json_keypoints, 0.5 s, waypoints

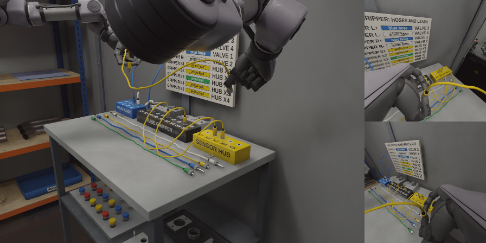R 307 -220 1157, -29 55 -78, 94 30 -14, 3, tips 15 33 109, 22 55 110, 5 45 63, -12 43 56, -28 40 51. L 302 234 1158, -27 -56 -78, -95 27 14, 2, tips 14 -33 108, 22 -55 110, 5 -45 63, -12 -43 56, -28 -41 51. Base. Camera -244 -686 1309, 62 72 -32, 76 -65 1
{"right": {"points": [342.7, -286.2, 1250.9, 296.7, -223.1, 1159.1, 318.2, -216.3, 1155.8], "thumb": [15.1, 32.6, 108.7], "index": [21.6, 55.4, 110.0], "middle": [5.0, 45.1, 62.9], "ring": [-11.8, 43.1, 55.5], "little": [-27.7, 40.0, 51.0]}, "left": {"points": [334.6, 301.0, 1251.5, 291.2, 236.5, 1159.4, 312.4, 230.6, 1156.3], "thumb": [13.9, -32.8, 108.0], "index": [21.6, -55.4, 109.7], "middle": [5.0, -44.7, 62.8], "ring": [-11.8, -42.8, 55.8], "little": [-27.8, -40.6, 50.9]}, "base": [0.0, 0.0, 0.000]}

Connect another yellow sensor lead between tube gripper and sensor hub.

{"right": {"points": [342.1, -286.6, 1250.7, 297.3, -223.3, 1158.7, 316.1, -217.3, 1155.8], "thumb": [16.9, 38.6, 106.8], "index": [20.6, 48.4, 105.9], "middle": [5.0, 44.8, 63.0], "ring": [-11.6, 42.6, 55.8], "little": [-27.3, 39.1, 51.7]}, "left": {"points": [334.1, 300.6, 1251.1, 291.6, 235.8, 1159.0, 310.6, 230.5, 1156.1], "thumb": [15.3, -38.6, 106.2], "index": [21.6, -48.5, 105.2], "middle": [5.0, -44.7, 62.7], "ring": [-11.6, -42.8, 55.7], "little": [-27.6, -40.6, 50.9]}, "base": [32.8, 0.0, 0.006]}
